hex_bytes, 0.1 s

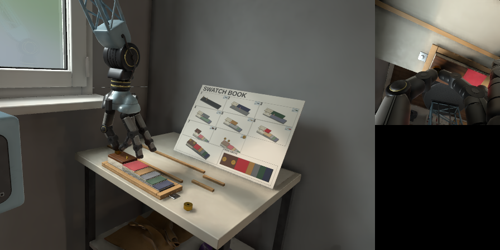R -200 281 808, -1 100 0, 93 1 -36, 0, tips 0 -11 176, 30 108 171, 0 12 178, -30 96 176. Camera 1158, 2 24 97, 100 -9 0

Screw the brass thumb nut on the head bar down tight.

8027FA8017F87F3A63FFF800800800800800800800800800800800800
